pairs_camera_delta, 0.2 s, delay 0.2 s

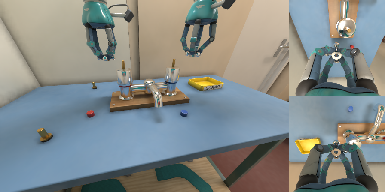R 170 -156 332, 1 87 49, -83 -27 49, 17, tips 0 -16 123, 14 0 122, 0 15 123, -18 0 123. L -131 -136 321, -1 87 49, 82 29 -50, 17, tips 0 16 123, 18 0 123, 0 -14 123, -13 0 122. Base. Camera 214, 0 -87 -50

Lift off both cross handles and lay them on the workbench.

R: position x=+45 y=+61 z=+36 rotation rx=+0.0 ry=+0.0 rz=-0.1 grip=-15 thumb thumb_x=+0 thumb_y=+15 thumb_z=-8 index index_x=-18 index_y=+0 index_z=-10 middle middle_x=+0 middle_y=-21 middle_z=-12 ring ring_x=+23 ring_y=+0 ring_z=-13 | L: position x=-48 y=+51 z=+42 rotation rx=+0.1 ry=+0.0 rz=+0.1 grip=-15 thumb thumb_x=+0 thumb_y=-16 thumb_z=-9 index index_x=-22 index_y=+0 index_z=-13 middle middle_x=+0 middle_y=+22 middle_z=-13 ring ring_x=+18 ring_y=+0 ring_z=-11 | base forward=+0 left=+0 turn_left=+0.0
